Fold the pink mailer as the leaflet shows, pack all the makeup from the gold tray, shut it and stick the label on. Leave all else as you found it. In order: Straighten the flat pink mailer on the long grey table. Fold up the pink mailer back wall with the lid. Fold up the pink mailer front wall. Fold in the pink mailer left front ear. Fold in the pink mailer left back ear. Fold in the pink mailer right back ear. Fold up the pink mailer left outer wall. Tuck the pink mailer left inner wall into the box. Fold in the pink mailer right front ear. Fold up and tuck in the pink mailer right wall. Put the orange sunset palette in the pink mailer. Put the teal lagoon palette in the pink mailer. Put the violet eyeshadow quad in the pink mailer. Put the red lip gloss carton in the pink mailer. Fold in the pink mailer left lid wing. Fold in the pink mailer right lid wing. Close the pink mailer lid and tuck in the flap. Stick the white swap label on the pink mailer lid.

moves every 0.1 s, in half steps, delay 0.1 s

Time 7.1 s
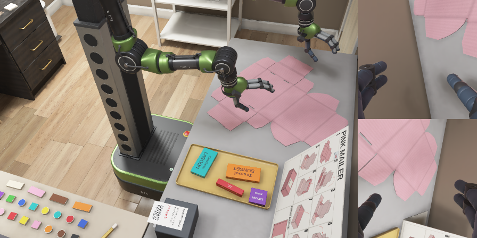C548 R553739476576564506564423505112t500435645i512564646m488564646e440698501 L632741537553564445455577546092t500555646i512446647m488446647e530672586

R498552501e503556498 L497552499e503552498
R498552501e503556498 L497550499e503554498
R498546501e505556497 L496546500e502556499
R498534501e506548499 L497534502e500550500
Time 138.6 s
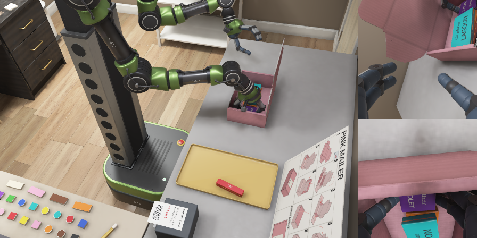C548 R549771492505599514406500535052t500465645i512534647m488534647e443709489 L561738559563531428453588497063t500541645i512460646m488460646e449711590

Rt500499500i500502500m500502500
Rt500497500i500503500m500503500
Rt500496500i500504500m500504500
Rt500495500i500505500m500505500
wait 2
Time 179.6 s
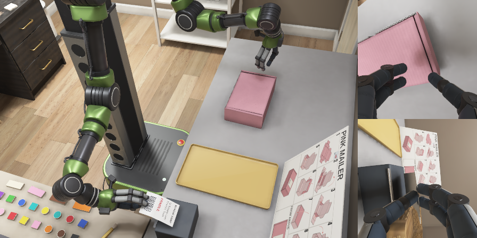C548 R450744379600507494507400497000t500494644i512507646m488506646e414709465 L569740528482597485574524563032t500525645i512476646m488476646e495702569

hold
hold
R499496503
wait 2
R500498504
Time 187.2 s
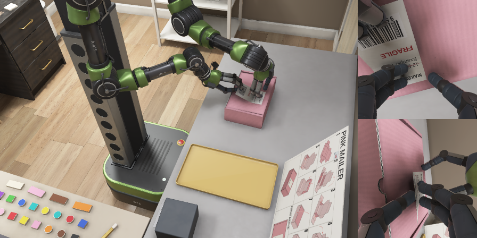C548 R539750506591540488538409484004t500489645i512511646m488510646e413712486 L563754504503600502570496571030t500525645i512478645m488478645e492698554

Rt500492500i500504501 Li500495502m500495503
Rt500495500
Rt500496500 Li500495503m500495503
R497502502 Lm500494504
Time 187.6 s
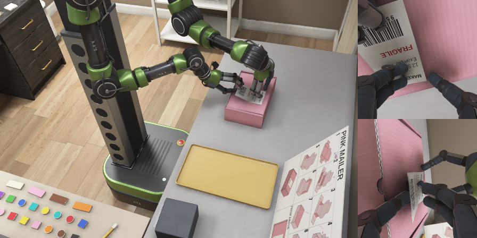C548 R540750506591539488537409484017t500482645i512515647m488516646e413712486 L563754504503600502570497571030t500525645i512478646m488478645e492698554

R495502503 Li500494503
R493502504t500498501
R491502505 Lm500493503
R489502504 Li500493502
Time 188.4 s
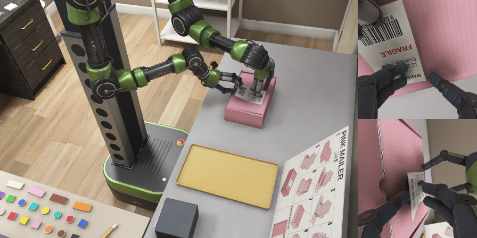C548 R539750507591539488537409484018t500481647i512516647m488516646e412712486 L563754504503600502570497571031t500525645i512477647m488477647e492698554

R487502505t500501499 Li500492501m500492502
R487500505
R485500506t500501499 Lm500492502
R485500506 Lm500492503
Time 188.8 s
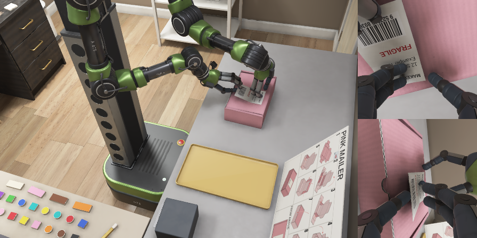C548 R538750507591539488537409484018t500481646i512516647m488516646e411712486 L563754504503600502570497571033t500525645i512475646m488476646e492698555

R485500506t500502499
R487500505t500502499
R492500502
R495500503 Li500496502
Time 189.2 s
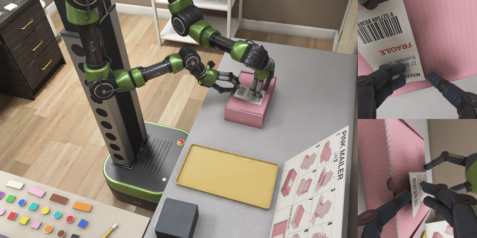C548 R536750508591540488538409484016t500483645i512516647m488516646e410711485 L563754504503600501570497571033t500525645i512474646m488475646e492698554

R495500503
R495500503 Li500497502
R495500503
hold
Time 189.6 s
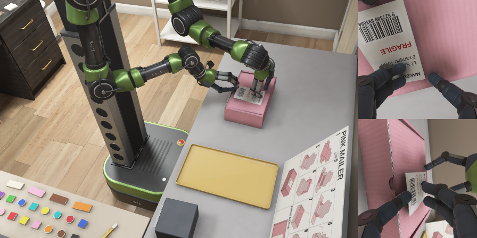C548 R535750508591540488538409484016t500483645i512516647m488516646e409711485 L563754504503600501570497571033t500525645i512474647m488475646e492698554

Li500497501
R498500501 Li500498501
Lm500493503
hold
Lm500494503
Li500499501
R498500501
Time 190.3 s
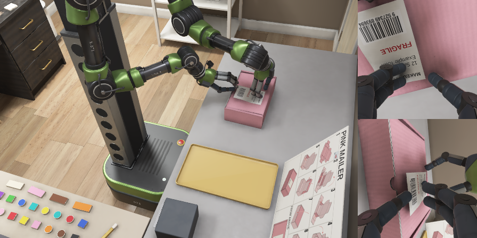C548 R534750509591540488538409484016t500483645i512516647m488516646e409711485 L563754503503600501570497571033t500525645i512475647m488476647e492698554

R497500502
R495500503 Li500499501m500493503
R493500504
R493500504
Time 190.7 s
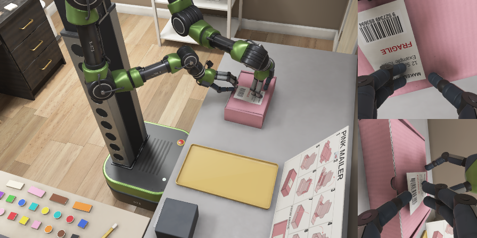C548 R534750509591540488538409484016t500483645i512516647m488516646e409711484 L563754503503600501570497571032t500525645i512475647m488476647e492698554

R493500504 Li500500501
R495500503
R495500503
hold
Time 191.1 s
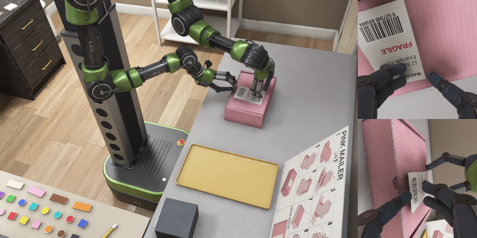C548 R533750509591540488538409484016t500483645i512516647m488516646e408711484 L563754503503600501570497571032t500525645i512475647m488476647e492698554

Li500500501
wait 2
Li500501500
hold
R503502501
Lm500492502
hold
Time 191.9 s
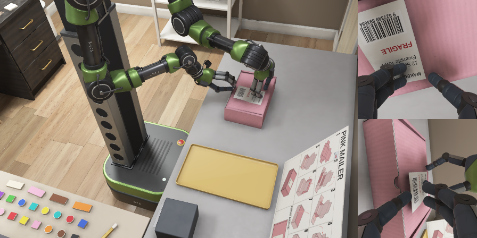C548 R532750510591540488538409484016t500483645i512516647m488516646e407711484 L563754503503600501570497571032t500525645i512475647m488476647e492698554

hold
hold
R476506511493498499500 L498506504
R455514521486498499500 L497496502503502501500i500502500
R447532523481498499500 L490490490500510504500m500491503
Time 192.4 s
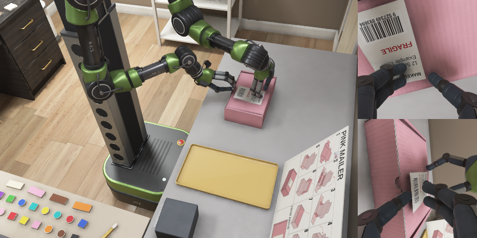C548 R531751510591539488538408486016t500483645i512516647m488516646e407711484 L563754503503600502570497571032t500525645i512475647m488476646e492698554

R454546519485500497500 L480488477495518507500
R472558511490502499500 L476492470493522508500i500499500m500494502
R491566505 L480500472494520506500i500499500m500502499
R508564498498504501500 L487514482498512501500m500507498
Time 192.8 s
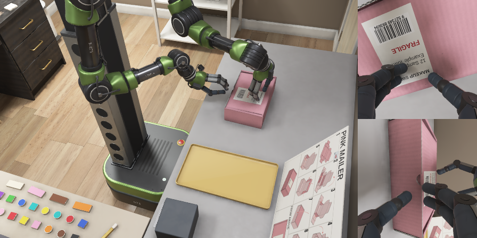C548 R525760513591537484537407493016t500483645i512516647m488516646e405711480 L560753499499600499577501564036t500525645i512476647m488468649e491698554

R519556494 L492522493502506499500
R519538494 L482520505m500505498
R511520496500502500500 L468516513m500504499
L455514521
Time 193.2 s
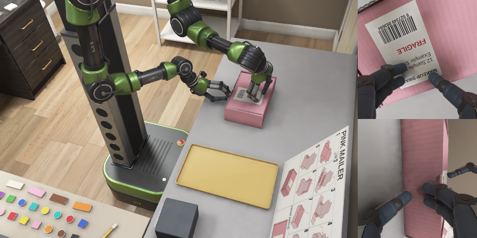C548 R527767512591538483537407493016t500483645i512516647m488516646e408711482 L559754498500600499579500562033t500526645i512476647m488474647e490698554

R500502500 L446514526501500502500m500502500
L442514528m500501500
L442512528
L442512528
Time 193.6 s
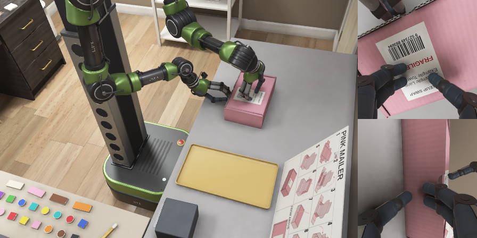C548 R527767512591538482537407493015t500484645i512516647m488516646e408711483 L551754502501600500579499562031t500525645i512476647m488478646e483703559

L444512527m500499500
Rt500499501 L444510527
L446510526t500499501m500498500
L459510521
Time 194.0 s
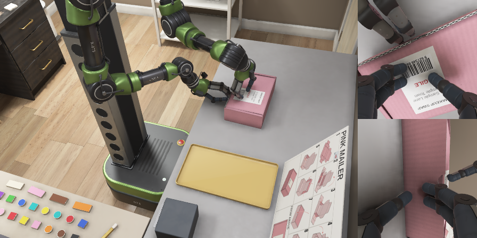C548 R527767512591538482537407493015t500483646i512516647m488516646e408711483 L544754505501600500579499562031t500525645i512476647m488477646e479705563

L475506512
L487494510500500504500t500500501
R497494502 L497478511497500506500
R483472507500498500500 L507454521490500515500
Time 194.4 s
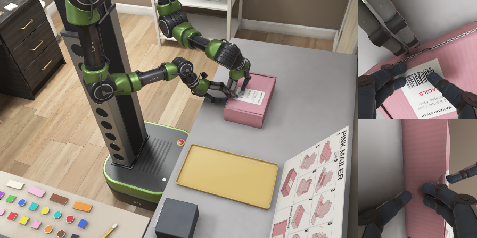C548 R527767512591538482537407493016t500483646i512516647m488516646e408711483 L540754507500600500579500561032t500525646i512476647m488476646e476707566

R469446511500496500500t500498500i500502500m500502501 L520434532483500523500t500502500i500498500m500498500
R467428503501494502500 L536434555480500525500
R474424487504494502500t500497499i500504499m500504500 L550444575480498525500t500503499i500497500m500497500
R486430467506494503500i500503500m500503500 L561460596484498521500t500504499i500496500m500497500
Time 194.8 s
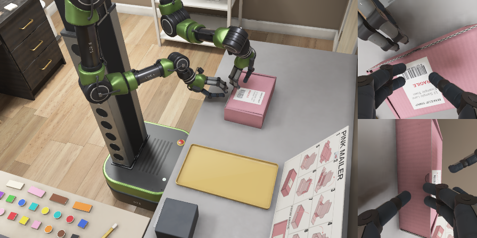C548 R524759512591538484538408493019t500481646i512517647m488517647e405711480 L543745512489599491578514561035t500526646i512475647m488474646e479707568

R492442454507494505500t500497500i500503500m500503500 L570470607487498517500m500497500
R494452444508496507500t500496500i500504500m500504500 L574478614489498513500t500505500i500495500m500495500
R493456439509496508500t500496500i500504500m500504500 L576480618489498513500t500504500
R494460437509498508500t500495500i500505500m500505500 L574480619491498512500t500505500i500495500m500494500
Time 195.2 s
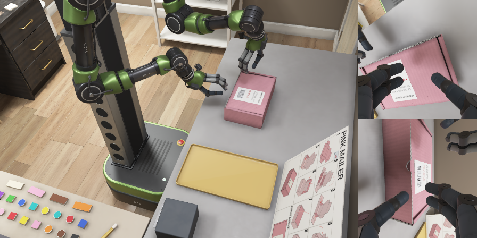C548 R522749504590543489542410490027t500477646i512521646m488522647e397709481 L556740531478596483575528560045t500532645i512470647m488470646e485707575

R494460437509498508500 L570482612491498512500t500504500i500496500
R494462437508498507500t500495500i500505500m500505500 L551486582
R496462436508496507500 L528492546
R498466432508494507500t500495500i500505500m500505500
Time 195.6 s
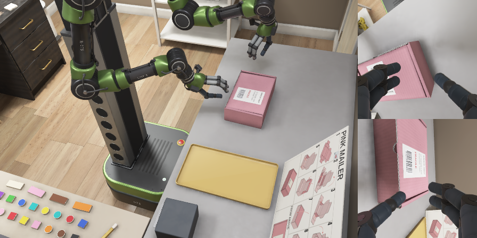C548 R522744495588547493546412486036t500473646i512526647m488526647e395709484 L565738545474594478573534560052t500535645i512466647m488466646e490705578

R501470428508492507500
R506474425506490506500t500495500i500506500m500505500
R512480424503488505500i500504500 L498500501
R517484421502486503500t500494500i500506500m500506500
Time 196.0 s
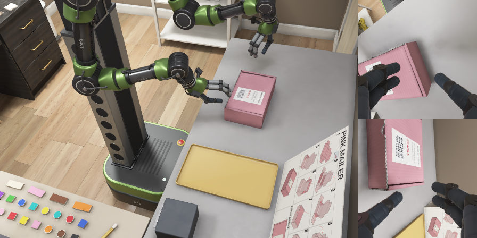C548 R522740484586551499550415485046t500468646i512531647m488531647e397709490 L565738546473594478573534560052t500535645i512466647m488466646e491705578

R519486420502486503500t500497500i500503500m500504500
R519486420502486503500t500494500i500506500m500506500
R517486424502486503500t500496500
R512488445
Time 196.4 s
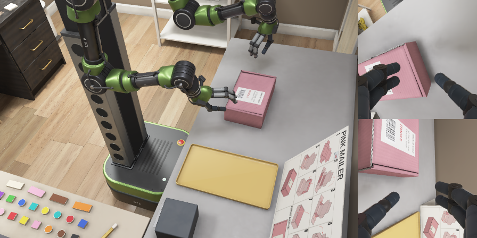C548 R525738471585552507553416488056t500463646i512536647m488536647e406711492 L566738546473594479573534560052t500535645i512466647m488466646e491705578

R507494468501494502500
hold
R499498498
hold
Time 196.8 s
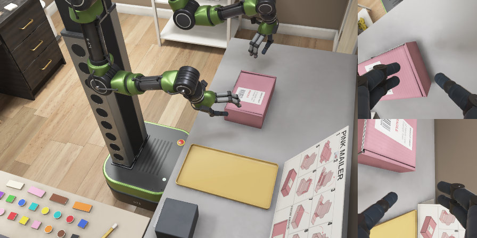C548 R527737466584553511554417489060t500461646i512538647m488538647e412712491 L566738546474594479573534560052t500535645i512466647m488466646e491705578

hold
hold
hold
R496498500
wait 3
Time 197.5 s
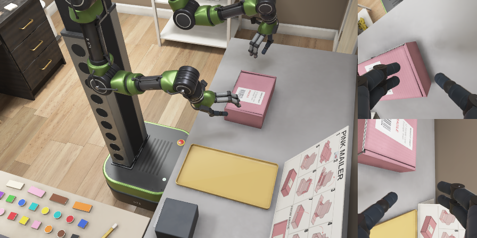C548 R527736466584553510554417489060t500461646i512538647m488538647e412712491 L566738546474594479573534560052t500535645i512466647m488466646e491705578

hold
hold
hold
hold
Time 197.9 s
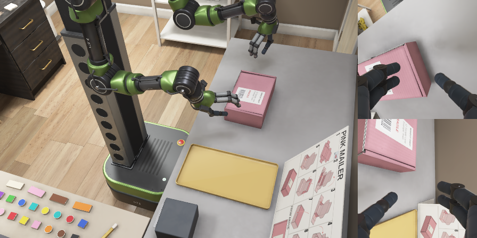C548 R526736466584553510554417489060t500461646i512538647m488538647e412712492 L566738546474594479573534560052t500535645i512466647m488466646e491705578

hold
hold
hold
hold
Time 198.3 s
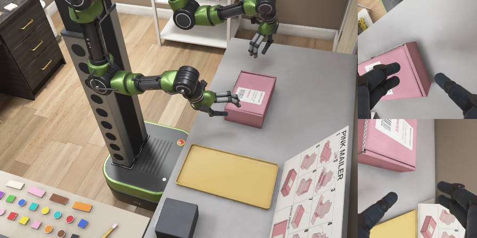C548 R526736466584553510554417489060t500461646i512538647m488538647e412712492 L566738546474594479573534560052t500535645i512466647m488466646e491705578

done
